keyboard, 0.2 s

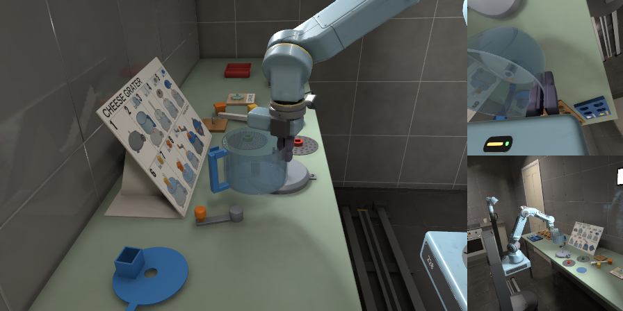R 92 368 654, 1 100 0, 87 0 -50, 3. Base. Camera 536, -2 49 87, 100 4 0

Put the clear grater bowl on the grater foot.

> a6 r7 w18 e15 x3
